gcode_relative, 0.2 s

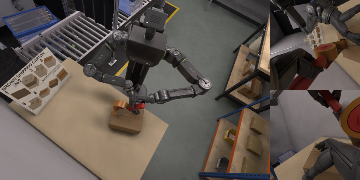R 437 92 921, 16 78 -61, 98 -6 18, 81, tips 12 -10 103, 18 88 105, 3 90 105, -11 90 103, -23 86 86. L 520 34 1086, 79 -39 -48, 43 90 -2, 12, tips 24 -29 103, 16 -57 106, 3 -49 104, -9 -42 100, -23 -47 92. Base. Camera 898 -32 1972, -50 4 -87, -23 96 18

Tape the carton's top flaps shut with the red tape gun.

T1 G91 G1 X-14.2 Y-21.3 Z3.3 A-2.2 B0.6 C3.3 S80.6
T1 M100 (thumb) 2.6 -0.1 0.3
T2 G91 G1 X-1.1 Y19.3 Z0.0 A0.1 B0.0 C1.4 S0.6
T2 M100 (index) -0.1 -1.8 2.0
T2 M100 (ring) -1.0 -1.1 0.0
